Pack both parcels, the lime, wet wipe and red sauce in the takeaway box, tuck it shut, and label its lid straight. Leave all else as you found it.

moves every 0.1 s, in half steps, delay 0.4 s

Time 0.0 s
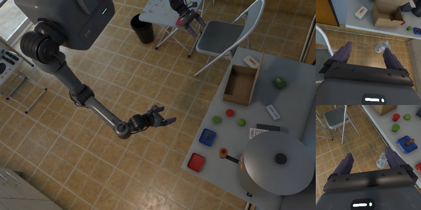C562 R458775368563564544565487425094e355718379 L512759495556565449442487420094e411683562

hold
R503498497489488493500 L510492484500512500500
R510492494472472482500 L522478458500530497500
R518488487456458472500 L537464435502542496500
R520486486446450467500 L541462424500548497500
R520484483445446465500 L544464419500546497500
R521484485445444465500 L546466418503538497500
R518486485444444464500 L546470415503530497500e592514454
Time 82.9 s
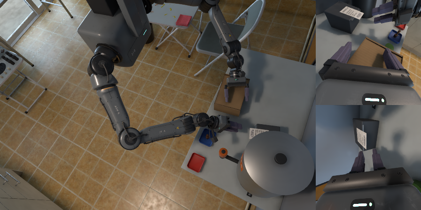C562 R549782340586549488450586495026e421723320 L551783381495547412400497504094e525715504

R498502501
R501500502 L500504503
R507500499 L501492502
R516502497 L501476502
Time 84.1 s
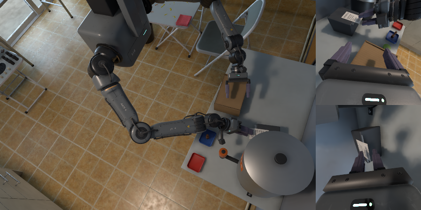C562 R561786336584550480451587511026e432727327 L552775384492550414400498508094e527708508

L508496553512522495460
L507498552512520495460
L504496546512518495460
R497506500 L502498537510514497470
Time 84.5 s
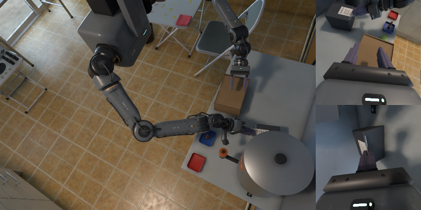C562 R565784335585549480452587511000e434727328 L553772394483558420402501522054e529700511

R499496498 L503498519504508499500
R503482497 L499500506
R506468498
R507464496
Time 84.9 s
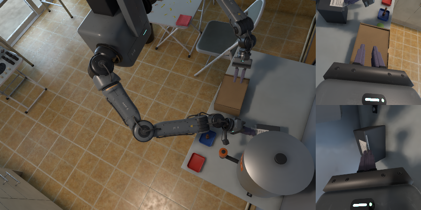C562 R565784335585549480452587511000e434727328 L554772406474565429407502537015e531693513

R509464498
R505466503
R495470528500502500500
R484476555500504500500
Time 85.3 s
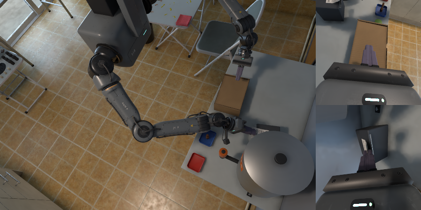C562 R565781334584550480451587511000e435725327 L554771408471567431408502540000e531692513

R474488579500506500500
R470496592500506500500 L501500502
R470498598500508500500e511514517
R473496598500510500500
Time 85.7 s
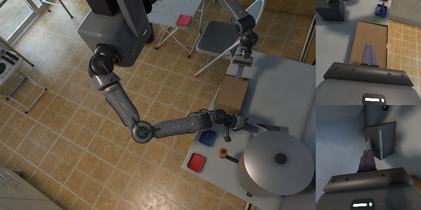C562 R566773336584550480451587512000e434723326 L554771408472567431408502540000e531692513

R471494597500508500500
R467494595500508500500
R466492593499506498500
R469490594499506498500
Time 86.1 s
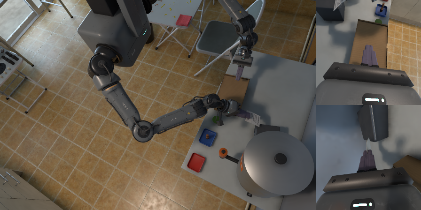C562 R559771356583550475452587514000e435726328 L554772408472567431408502540000e531692513

R470492592499506498500
R472494588500506497500
R478500570500508497500
R484506550499506498500
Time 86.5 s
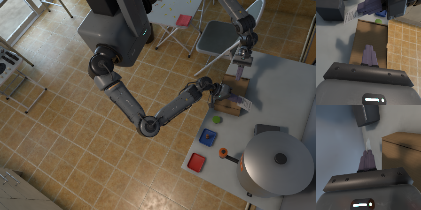C562 R552769377582550471453587517000e441728334 L554771408472567431408502540000e531692513

R492506525
R498502507500502500500
hold
R500500500
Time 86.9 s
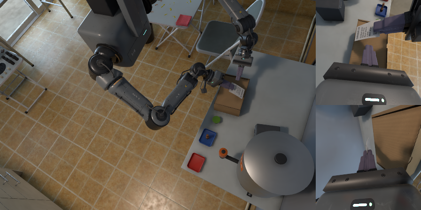C562 R546768396581548466456588519000e453723342 L555771408472567431408502540000e531692513

R499504498 L500500500
R496514501 L497500497
R494526502 L495498491
R497528503500498500500 L492498484
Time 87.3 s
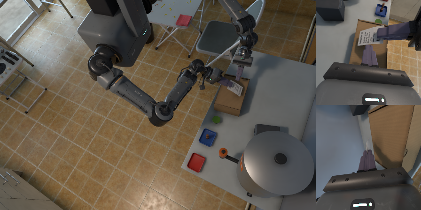C562 R545769400581548465456588519000e456722345 L554771408472567431408502540000e531692513

R496528501 L489500478
R493528501 L486506470
R491526505 L486510467
R491522505 L487518469
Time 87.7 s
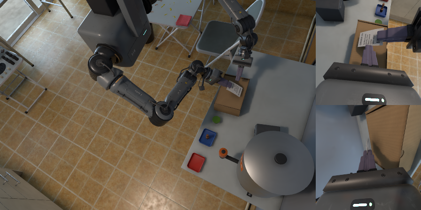C562 R544772400580548465456588519000e457722346 L554771407472567431408502540000e531692512

R493520504 L488526471
R496514501 L491532476
R496508501 L493534482
L497530490
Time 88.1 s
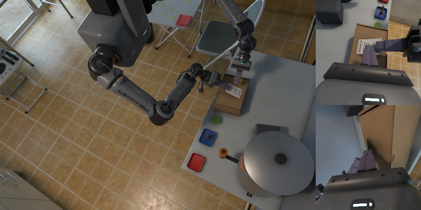C562 R543778400581548465456588519000e457723347 L551773401471567431408502540000e531693508

R500500500500500500516 L499524496
L500516497
L500512500
hold
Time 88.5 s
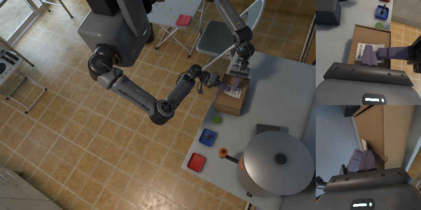C562 R542781401581548465456588519000e457724348 L549779396471567431408502540000e531697502

L498506501
hold
R498500501
R493500504
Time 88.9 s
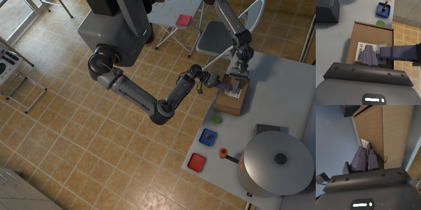C562 R542781401581548465456588519016e457724348 L549783395471566431408502540000e530700501

R487500506
R479500509
R472500510 L498506501502500499540
R469498513501500502500 L498506501502500499540
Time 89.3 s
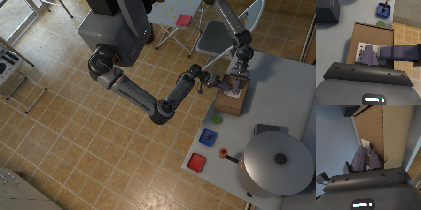C562 R542781401581548465456588519016e457724348 L549783395472566431408502540000e530700501

R468494511501498504500 L497506503503500500540
R465486505501494504500 L495506504501500502540
R462478495502492506500 L494506505500500500540
R463470481502490509500 L491506505502500499540
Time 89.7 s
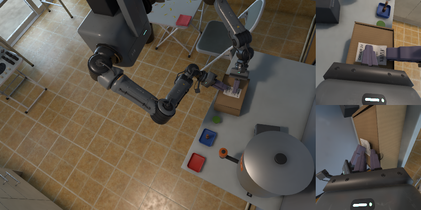C562 R537781403581548465456588519016e459721348 L549783395472566431408503540000e530700501

R463464471502488509540 L488506505503500500530
R463460458503488510540 L491504505
R465458451503490510540 L491504505
R467464452502490509540 L491504505
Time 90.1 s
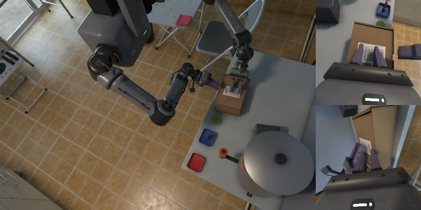C562 R530778404580551469453586518016e458718344 L549783395472566431408503540037e530700501

R474468456502490506540 L493504504
R478472458501492504528 L495504504
R481474459501494504500
R484476462501496502500e406558524
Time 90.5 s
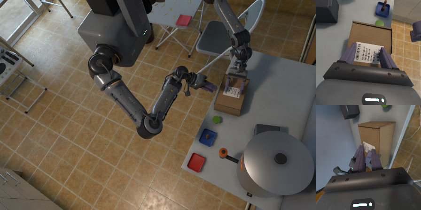C562 R522769395578558477444582516028e441721329 L547783396472567431408503540067e530699502

R486484467501498502500e433538522 L499496506
R491486474e455528522 L501484507
R496492485500500500500 L507464515
L510448528
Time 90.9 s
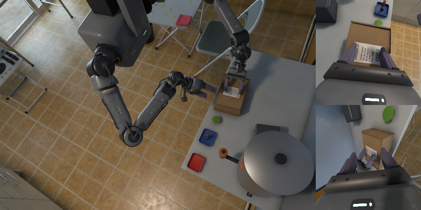C562 R516763386577562483440579513070e414736327 L546783396472567431408503540067e530699503

L515438542
L516434554
L514436564
L514442569
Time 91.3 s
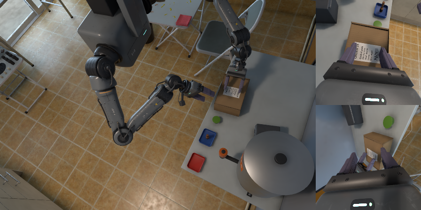C562 R513760380576563484439578512070e403744332 L547779398472567431408502540067e531697505

L513452565
L511464556
L508476540
L505488525
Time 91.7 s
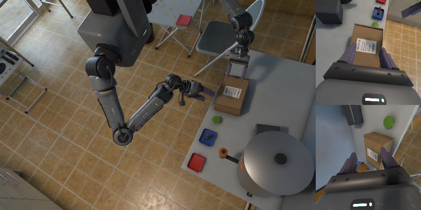C562 R514760380577562484439578512070e403743332 L550765409472567431408502540067e530688518

L502494512
hold
hold
hold
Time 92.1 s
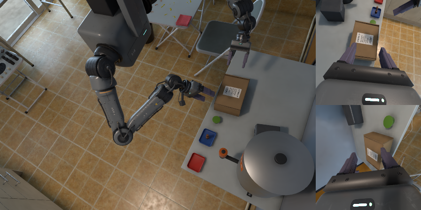C562 R514760380577562484439578512070e403743332 L552756422472567431408502540067e528683529

hold
hold
hold
hold
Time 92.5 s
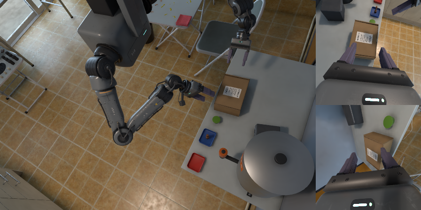C562 R514760380577562484439578512070e403743332 L552756423472567431408502540067e527683530

hold
hold
hold
hold
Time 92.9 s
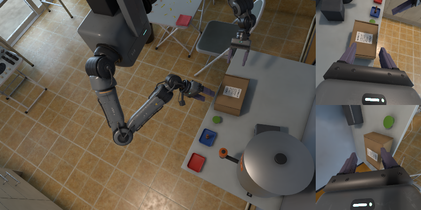C562 R514760380577562484439578512070e403743332 L552756423472567432408502540067e527683530

hold
hold
hold
hold
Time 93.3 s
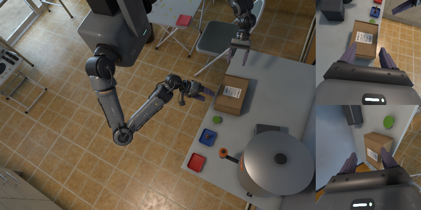C562 R514760380577562484439578512070e403743332 L552756423472567432408502540067e527683530

done
